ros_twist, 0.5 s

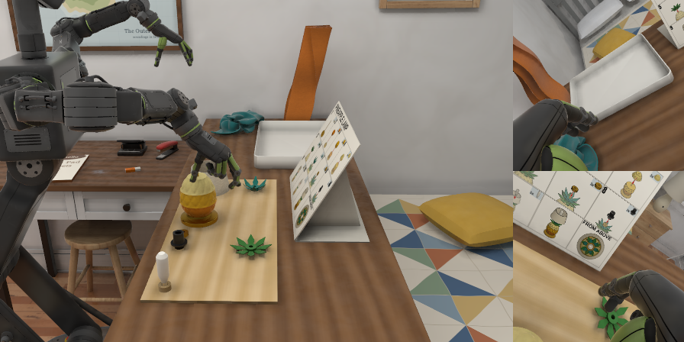R 476 -175 152, -5 5 -100, 96 -27 -6, 94, tips 15 -12 123, 22 105 125, 5 90 125, -10 41 66, -22 39 59. L 355 467 344, 0 0 -100, -100 0 0, 96, tips 15 12 123, 21 -106 124, 4 -106 125, -13 -107 122, -28 -104 102. Base. Camera 458 -1341 650, 10 92 -38, 99 -11 -1

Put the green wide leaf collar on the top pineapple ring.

right_twist: {linear: {x: 0.000, y: 0.000, z: 0.000}, angular: {x: 0.00, y: 0.00, z: 0.00}}
right_gripper: {position: 0.072}
right_thumb: {thumb_x: 0.000, thumb_y: 0.000, thumb_z: 0.000}
right_index: {index_x: -0.005, index_y: 0.000, index_z: -0.001}
right_middle: {middle_x: 0.005, middle_y: -0.044, middle_z: -0.078}
right_ring: {ring_x: 0.000, ring_y: 0.000, ring_z: 0.000}
right_little: {little_x: 0.000, little_y: 0.000, little_z: 0.000}
left_twist: {linear: {x: 0.000, y: 0.000, z: 0.000}, angular: {x: 0.00, y: 0.00, z: 0.00}}
left_gripper: {position: 0.096}
left_thumb: {thumb_x: 0.000, thumb_y: 0.000, thumb_z: 0.000}
left_index: {index_x: 0.000, index_y: 0.000, index_z: 0.000}
left_middle: {middle_x: 0.000, middle_y: 0.000, middle_z: 0.000}
left_ring: {ring_x: 0.000, ring_y: 0.000, ring_z: 0.000}
left_little: {little_x: 0.000, little_y: 0.000, little_z: 0.000}
cmd_vel: {linear: {x: 0.000, y: 0.000}, angular: {z: 0.000}}
